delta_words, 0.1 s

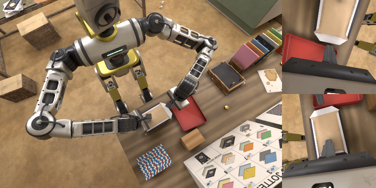R -22 758 156, 48 84 27, 49 0 -87, 0. L 109 755 230, -20 97 -11, -49 0 87, 0. Base. Camera 806, -8 92 38, 100 8 0

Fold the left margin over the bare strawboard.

R down 4 tipaway 0 L left 1 down 11 near 2 tipaway 3 tipright 6 B500500500
